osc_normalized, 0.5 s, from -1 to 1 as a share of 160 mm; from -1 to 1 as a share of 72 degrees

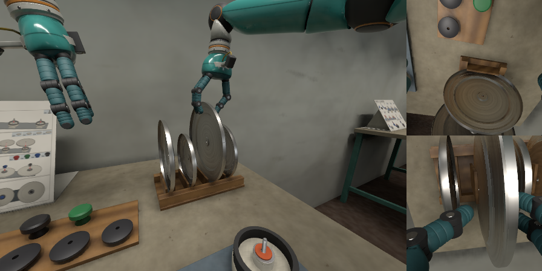R 584 -244 233, -1 9 -100, 1 100 9, 38, tips 0 -9 146, 12 46 147, -12 46 147. L 541 59 235, 1 -20 -98, 99 13 -1, 126, tips 0 75 145, 12 -74 147, -12 -74 147. Base. Head -24 14. Camera 193 -38 261, 89 -39 -24, -40 -92 0

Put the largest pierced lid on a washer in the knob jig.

[0.002, -0.038, -0.084, 0.000, 0.000, 0.000, 0.40, 0.000, 0.000, 0.000, 0.000, 0.000, 0.000, 0.000, 0.000, 0.000, 0.000, 0.000, 0.000, 0.000, 0.000, 0.000, -1.00, 0.000, 0.000, 0.000, 0.000, 0.000, 0.000, 0.000, 0.000, 0.000, 0.000, 0.000, 0.000, 0.000, 0.000]
